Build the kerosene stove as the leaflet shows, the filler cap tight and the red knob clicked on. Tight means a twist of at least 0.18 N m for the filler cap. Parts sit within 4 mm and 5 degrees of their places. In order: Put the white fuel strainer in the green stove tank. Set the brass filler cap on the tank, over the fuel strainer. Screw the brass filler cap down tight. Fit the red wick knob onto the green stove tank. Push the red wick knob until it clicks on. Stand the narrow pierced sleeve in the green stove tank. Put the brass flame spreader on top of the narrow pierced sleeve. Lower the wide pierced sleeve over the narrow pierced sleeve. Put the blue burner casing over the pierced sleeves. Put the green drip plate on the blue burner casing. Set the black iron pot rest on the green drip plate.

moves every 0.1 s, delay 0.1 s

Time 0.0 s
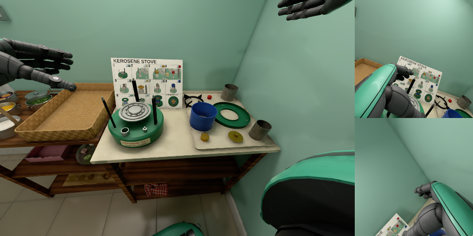C542 R552488342438531572576500565096t515488623i521606624m504606625r487607622l472604602e615540282 L440526315573543554551519416096t515512623i521394624m504394625r487393622l472396602e408587233 E477535

hold
Rm500498500
Ri498500500m500481499r500489501l500498501
Ri496500500m500456485r500458494l502476507
Ri495500500m502445462r502437467l506446496
Rm502459456r503450448l507439468
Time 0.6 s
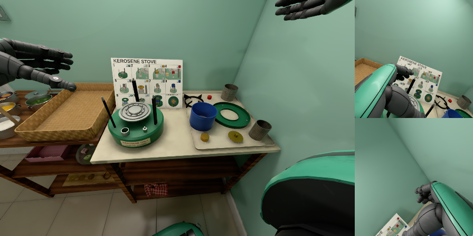C542 R552488342438531572576500565080t515488623i517606624m504561609r488562613l474576609e615540282 L440526315573543554551519416096t515512623i521394624m504394625r487393622l472396602e408587233 E477535

Ri498500500m502483469l505462455
Rl501489465
Rm500499494l500500486
Ri500499500m500500496r500500495l500501494
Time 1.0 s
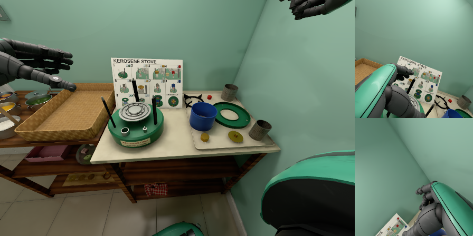C542 R552488342438531572576500565072t515488623i515605624m506544577r490540571l478538563e615540282 L440526315573543554551519416096t515512623i521394624m504394625r487393622l472396602e408587233 E477535

R498503504500499500500t500506501i500494501
R496509511499497499500t500511501i500489501
R495515518497493497500t500512501i500486498
R496517522495488495500t500511499i500486492
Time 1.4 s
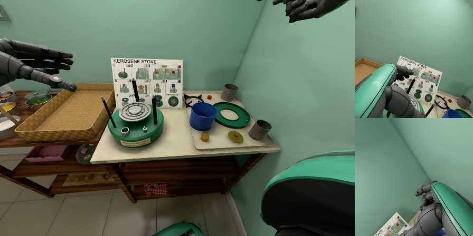C542 R550491346435533568573500569055t515498624i516593625m506544575r490540566l478539560e615543282 L440526315573543554551519416096t515512623i521394624m504394625r487393622l472396602e408587233 E477535

R498520524494484494500t500511493i500486484
R500523525494483493500t500512485i500489485
R505528525495483493500t501510484i500497492
R510534525496483493500t500504491i500498497
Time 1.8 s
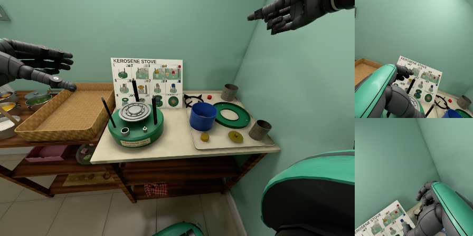C542 R550500354426544551557500582034t516512614i516577609m506544575r490540566l478539560e613548283 L440526315573543554551519416096t515512623i521394624m504394625r487393622l472396602e408587233 E477535

R511527510496485493500t499501498i500501500
R508510486497488494500t500507500i501493498m500500498r500501498l500500498
R499493471499493496500t500503498i500499500m500500499r500501500l500500499
R489487471500496498500t501507498i501494498m500500499r500500499
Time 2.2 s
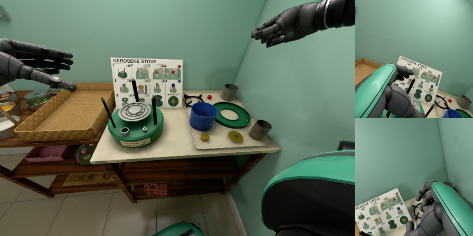C542 R553508352422553533539500592025t516518608i516574607m506544573r490540565l478539559e611557282 L440526315573543554551519416096t515512623i521394624m504394625r487393622l472396602e407587233 E477535

R488489481t500498498i499503500m500500501r500500501
R494495492499500499500
Ri499504501
R500500500t500499500
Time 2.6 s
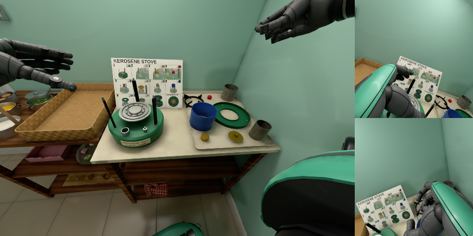C542 R550505348422554532538500592028t516517607i516576607m506544574r490540566l478539559e612554283 L440526315573543554551519416096t515512623i521394624m504394625r487393622l472396602e408587233 E477535

hold
R500496499 L500496499e498496499
R500488498501500500500e498492501 L500488498e496487496
R501479498e496485502 L501479498501500500500e496477492
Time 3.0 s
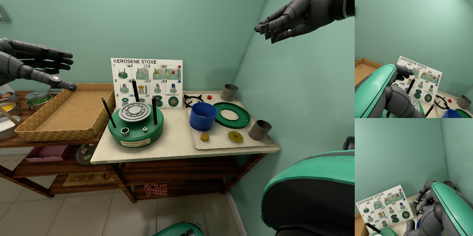C542 R550505348422554532538500592028t516517607i516577607m506544574r490540566l478539559e612554283 L440526315573543554551518416096t515512623i521394624m504394625r487393622l472396602e407588233 E477535

R501474498e496479503 L501473498e496471492
R501473499e497475502 L500473499e496470494
R500476500e498477501 L500476500e497472495
R499479501e498480500 L499479501e498474493
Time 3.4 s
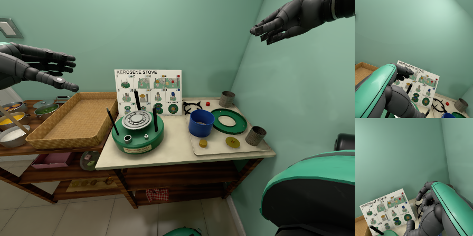C539 R548504351422554533538499592028t516517607i516577607m506544574r490540566l478539559e609554289 L438525319573542554551519416096t515512623i521394624m504394625r487393622l472396602e403585235 E477535

R499481501e497482500 L499481501e499476492
R499481501e496483501 L499482501e499476492
R499485501e493488502 L500486501499500500500e500479490
R499494502499500500500e492496503 Le500487490
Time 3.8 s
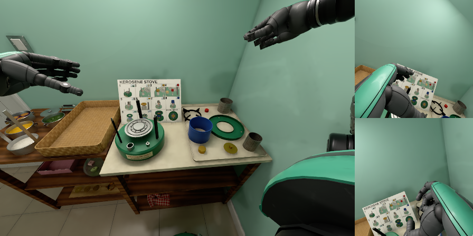C538 R546506355422554532538500592028t516517607i516577607m506544574r490540566l478539559e606557292 L437528322573543554551519416096t515512623i521394624m504394625r487393622l472396602e402585234 E477535

hold
hold
hold
hold
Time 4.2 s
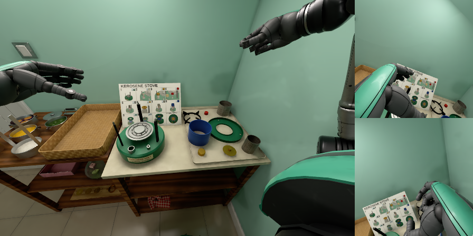C537 R546508356422554532538500592028t516517607i516577607m506544574r490540566l478539559e604559293 L436530323573543554551518416096t515512623i521394624m504394625r487393622l472396602e401586233 E477535

L500499499
B504499499
B511497499
B521494498
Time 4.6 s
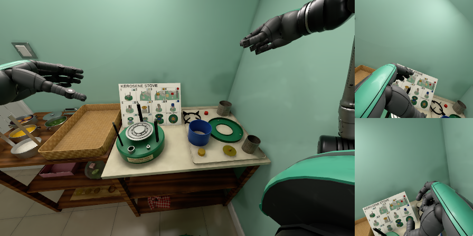C537 R546508356422554532538500592028t516517607i516577607m506544574r490540566l478539559e604559294 L436529323573543554551519416096t515512623i521394624m504394625r487393622l472396602e401586233 E477535

B529491497
B535489495
B538489495
B539489495
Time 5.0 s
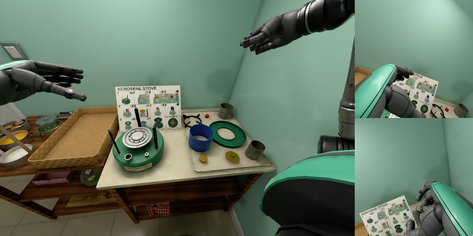C537 R546508356422554532538500592028t516517607i516577607m506544574r490540566l478539559e604559291 L436530323573543554551518416096t515512623i521394624m504394625r487393622l472396602e402586231 E477535

B538489495
B534489495
B529491496
B522494497
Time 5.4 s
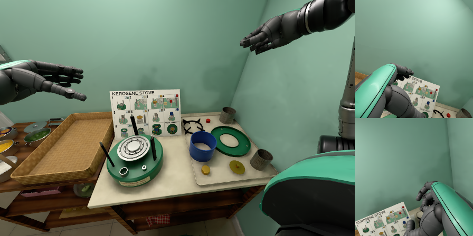C538 R546508356422554532538501592028t516517607i516577607m506544574r490540566l478539559e604559293 L436530323573543554551518416096t515512623i521394624m504394625r487393622l472396602e402586232 E477535

B513496498
hold
hold
hold
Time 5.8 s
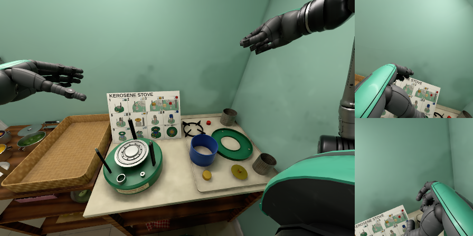C538 R546508356422554532538500592028t516517607i516577607m506544574r490540566l478539559e604559293 L436529323573543554551518416096t515512623i521394624m504394625r487393622l472396602e401586233 E477535

hold
hold
R498511506499498499500 L491508499498501500500
R497521508499494497500 L482516493497502500500
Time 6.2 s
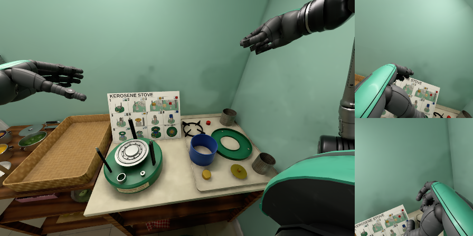C538 R546509356422555531537500593028t516517607i516577607m506544574r490540566l478539559e604560293 L435530322573544553551518416096t515512623i521394624m504394625r487393622l472396602e401586232 E477535

R495530510498486494500 L472527492493505500500
R494535512498479490500 L466534495490507501500
R494538515498476488500 L464539497489508501500
R493540517499475488500 L466542497489507502500
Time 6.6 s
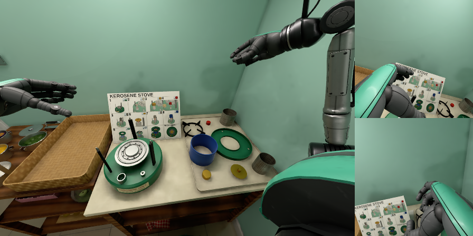C537 R544524361424565510513500599028t516517607i516577607m506544574r490540566l478539559e601566293 L423544320576550541543508410096t515512623i521394624m504394625r487393622l472396602e399587224 E477535

R493540516500475488500 L470544492490507502500
R493540515501475488500 L474544485491506502500
R493539514502475488500 L482542476492505502500
R492541514503475488500 L489540469493504502500e508511469
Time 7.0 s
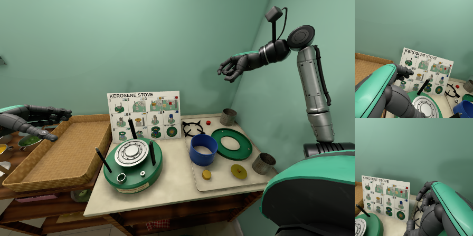C537 R541541366438577485477500597028t516517607i516577607m506544574r490540566l478539559e600565295 L412562313578556527535497406096t515512623i521394624m504394625r487393622l472396602e398589214 E477535

R492542514505476488500 L496537463494504501500
R492543514506476489500 L501535461495504501500
R492543513507475490500 L502531465496503501500
R492543513507475490500 L501528472
